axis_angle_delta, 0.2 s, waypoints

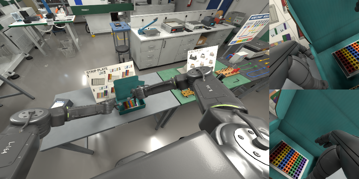R 521 -150 128, 0 5 -100, 100 -1 0, 81, tips 13 -15 100, 17 92 103, 3 95 103, -11 95 100, -23 93 82. L 524 -8 76, -2 -30 -95, -100 -3 3, 37, tips 14 -6 105, 12 -76 105, 5 -36 62, -8 -33 56, -18 -33 50. Base. Head -19 50. Camera 126 -24 729, 61 -21 -77, -33 -95 0

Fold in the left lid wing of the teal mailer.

right position: 0.1 -0.1 -0.1; thumb: 0.0 0.0 0.0; index: 0.0 0.3 -0.1; middle: 0.0 0.0 0.0; ring: 0.0 0.0 0.0; little: 0.0 -0.1 0.0
left position: -0.5 -0.3 -1.0; rotation: 0.38 -0.47 -0.79 0.5; gripper: 3.5; thumb: -0.7 0.6 0.0; index: 0.2 1.6 0.0; ring: 0.0 0.0 0.0; little: 0.0 0.0 0.0
base: 0.0 0.0 0.0
head: 0.1 0.0
